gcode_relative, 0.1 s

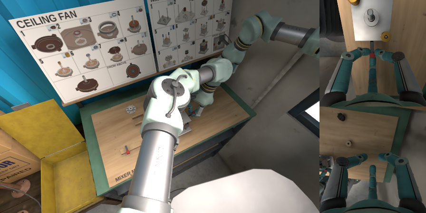R 668 -278 198, 23 12 -97, -16 -97 -15, 30, tips 0 -23 146, 20 11 147, -19 11 147. L 514 -94 106, -6 22 -97, 75 66 10, 11, tips 0 13 146, 13 -7 146, -11 -6 145. Base. Camera 186 145 683, 56 -13 -82, -24 -97 -1

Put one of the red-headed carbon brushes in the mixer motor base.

T1 G91 G1 X0.0 Y0.0 Z0.0 A0.0 B0.0 C0.0 S29.8
T2 G91 G1 X-1.2 Y1.8 Z0.0 A-0.3 B0.1 C-0.4 S0.0
